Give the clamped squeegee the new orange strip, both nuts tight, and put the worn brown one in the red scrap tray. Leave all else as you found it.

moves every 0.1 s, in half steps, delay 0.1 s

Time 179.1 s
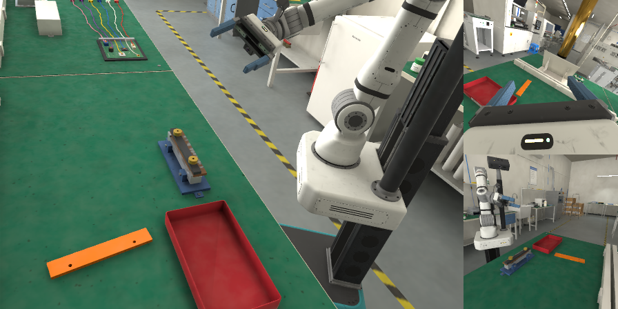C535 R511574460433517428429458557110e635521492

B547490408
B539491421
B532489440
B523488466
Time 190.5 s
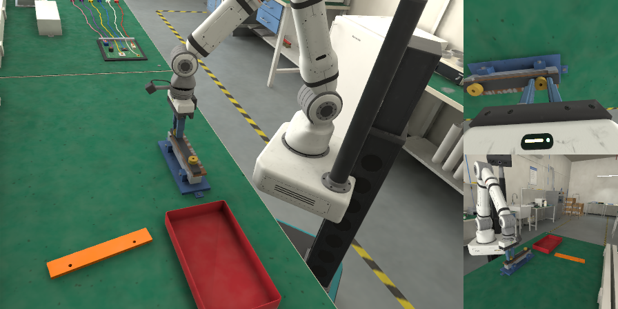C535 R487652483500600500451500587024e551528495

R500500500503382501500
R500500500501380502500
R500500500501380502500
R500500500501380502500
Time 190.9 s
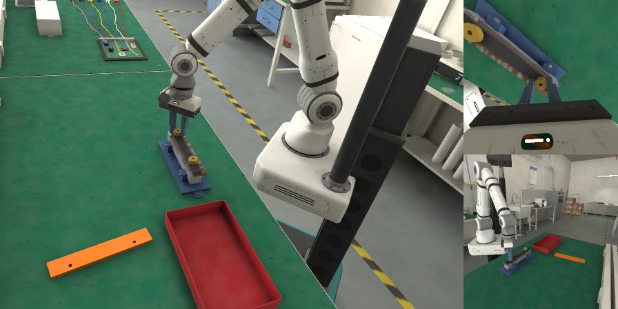C535 R486652483500600500403500523024e550528495

R500500500503380501500
R500500500501380502500
R500500500501382502500
R500500500501382502500
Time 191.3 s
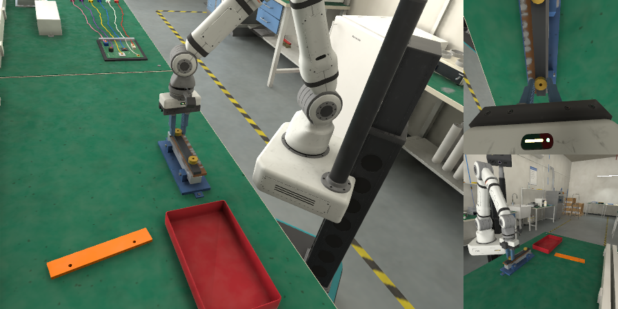C535 R486652483500600500418500443024e550528495

R500500500501380502500
R501500502501380502500
R501500502501382502500
R501500502501382502500
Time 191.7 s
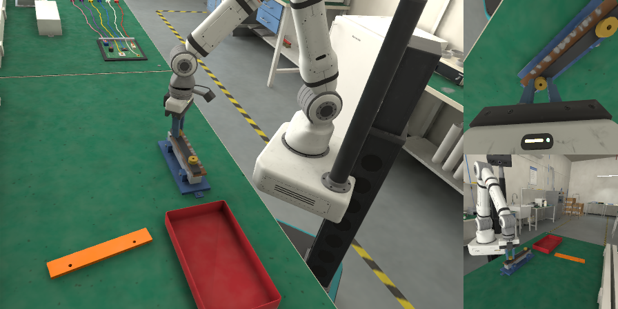C535 R486652483500600500487500401024e550528495

R501500502501380502500
R501500502503380501500
R501500502503380501500
R501500502503380501500
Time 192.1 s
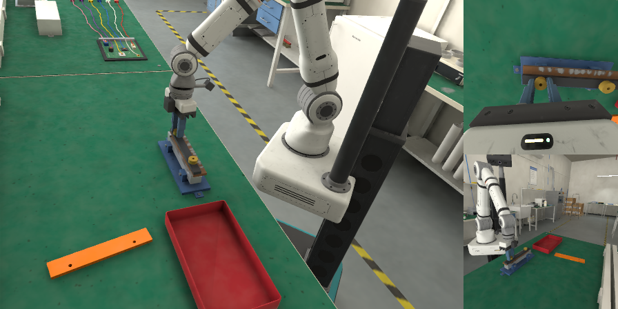C535 R486652483500600499565500424024e551528496

R501500502503380501500
R501500502503382501500
R501500502502382504500
R499500503502380504500
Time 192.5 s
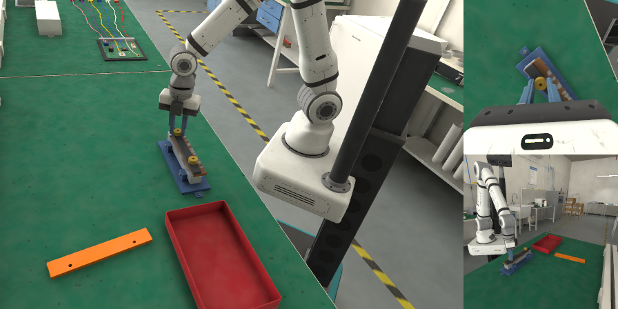C535 R486652483501600499600499497024e550528496

R499500503502380504500
R499500503501380502500
R499500503501380502500
R499500503502380504500
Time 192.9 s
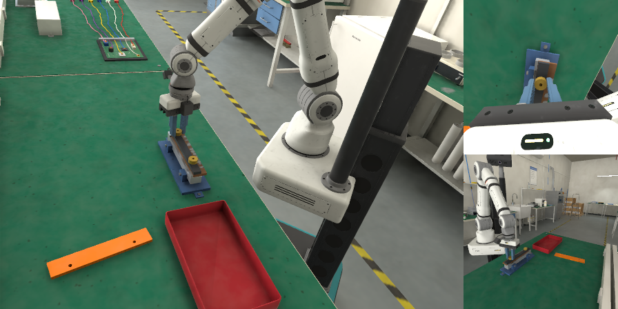C535 R487652483500600499569500572024e550528496

R499500503502388504510
R499500503501428502507
R498500501500470500500
hold
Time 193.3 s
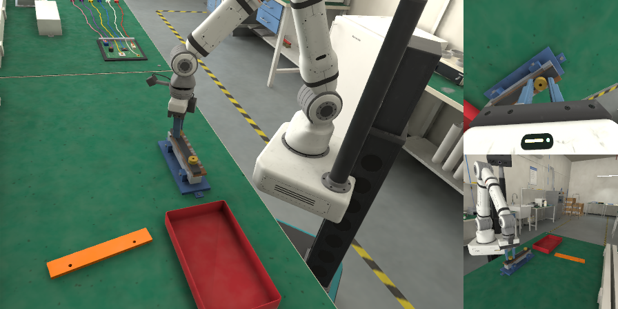C535 R487652483500600500504500600031e551528496

hold
hold
R502500499500548500500
R502500499500594500500
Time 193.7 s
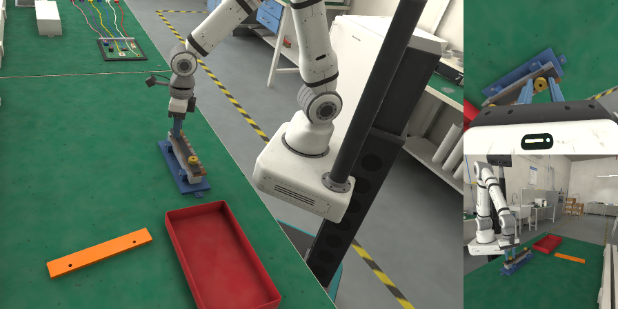C535 R486652483500600500504500600031e550528496

R500500500500618500500
R500500500500618500500
R500500500498618501500
R500500500498620501500
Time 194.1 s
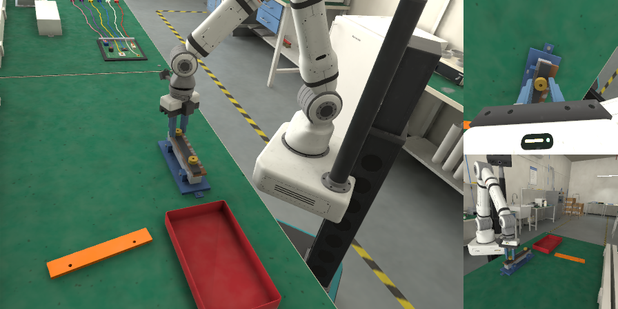C535 R486652483500600500575500566031e550528495

R500498500499620498500
R500500500499620498500
R500500500499618498500
R500500500498618501500
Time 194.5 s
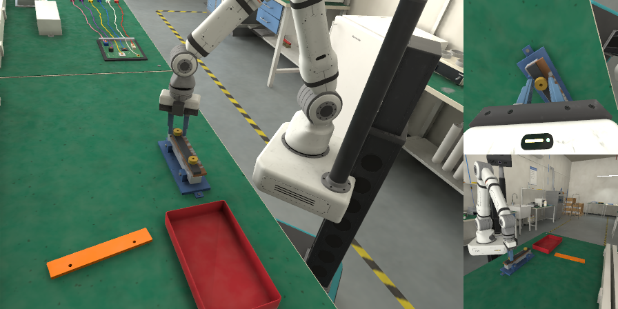C535 R486652483500600500599500489031e551528495

R500500500498620501500
R500500500499620498500
R500500500499620498500
R500500500499618498500
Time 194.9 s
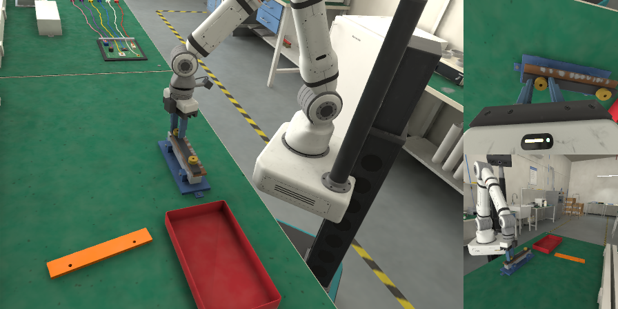C535 R486652483500600500558500419031e551528495

R502498499498618501500
R500498500498620501500
R500500500500620500500
R500500500499618498500
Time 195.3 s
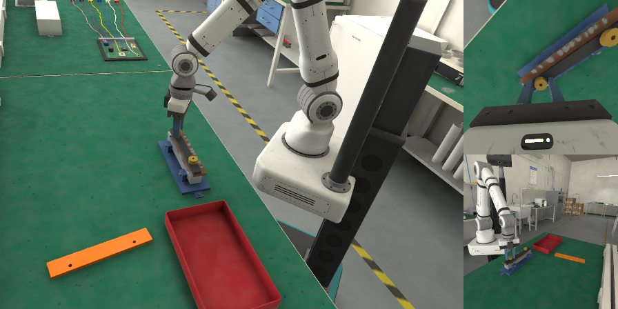C535 R486652483499600500479500402031e551528495

R500500500497618499500
R500500500498620501500
R500500500498620501500
R500500500499618498500
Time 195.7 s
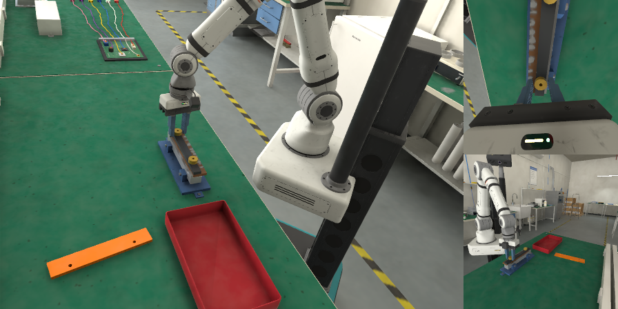C535 R486652483499600500413500450031e551528495

R500498500499618498500
R500500500500620500500
R502500499498620501500
R502500499498620501500
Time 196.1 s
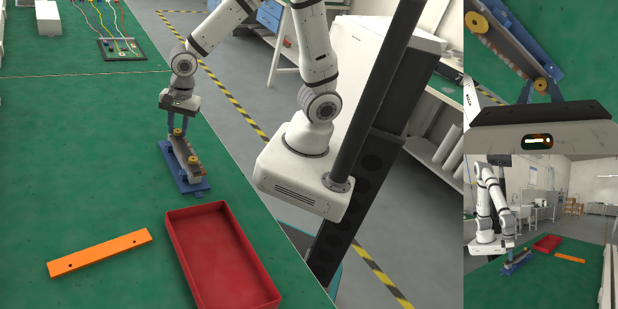C535 R486652483500600500405500531031e550528495

R500498500498618501500
R500498500499610498500
R500500500499574498500
hold
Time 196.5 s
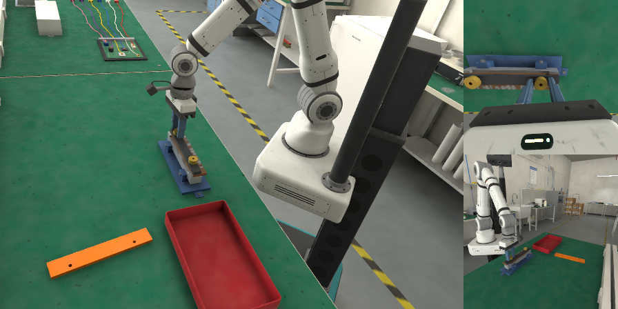C535 R487652483500600500455500589031e551528495

hold
R500498500501500502469
hold
hold
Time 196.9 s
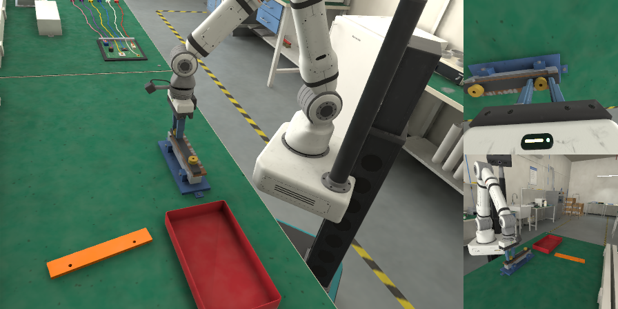C535 R486652483500600500461500592031e551528495

hold
hold
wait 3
R500500500500452500500
R500500500500406500500
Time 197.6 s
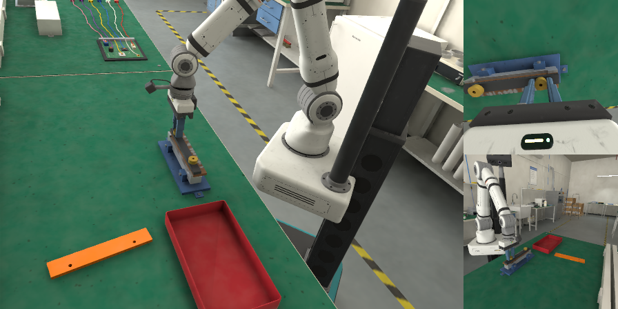C535 R486652483499600500461500592024e551528495

R500500500500382500500
R500500500502382499500
R500500500503382501500
R500500500503380501500
